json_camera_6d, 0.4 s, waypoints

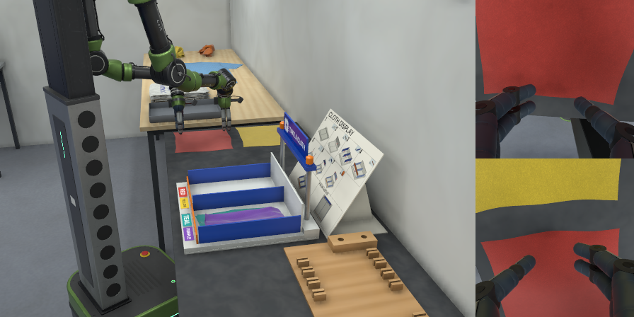R -56 -152 2125, 4 92 39, 15 38 -91, 47, tips 0 -33 145, 12 31 147, -12 31 147. L -258 -136 2099, 2 91 41, 15 40 -90, 47, tips 0 33 145, 12 -32 147, -12 -31 147. Base. Camera 795, -2 -91 -41
{"right": {"position": [-0.056, -0.152, 2.125], "rotation": [0.988, -0.094, 0.121, 0.148, 0.380, -0.913], "gripper": 0.047, "thumb": [0.000, -0.033, 0.145], "index": [0.012, 0.031, 0.147], "middle": [-0.012, 0.031, 0.147]}, "left": {"position": [-0.258, -0.136, 2.099], "rotation": [0.988, -0.082, 0.129, 0.151, 0.404, -0.902], "gripper": 0.047, "thumb": [0.000, 0.033, 0.145], "index": [0.012, -0.032, 0.147], "middle": [-0.012, -0.031, 0.147]}, "base": [0.000, 0.000, 0.000]}

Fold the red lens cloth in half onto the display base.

{"right": {"position": [-0.057, -0.106, 2.149], "rotation": [0.990, -0.075, 0.120, 0.140, 0.392, -0.909], "gripper": 0.047, "thumb": [0.000, -0.033, 0.145], "index": [0.012, 0.032, 0.147], "middle": [-0.012, 0.032, 0.147]}, "left": {"position": [-0.259, -0.090, 2.126], "rotation": [0.990, -0.078, 0.122, 0.143, 0.412, -0.900], "gripper": 0.048, "thumb": [0.000, 0.033, 0.145], "index": [0.012, -0.032, 0.147], "middle": [-0.012, -0.031, 0.147]}, "base": [0.000, 0.000, 0.000]}
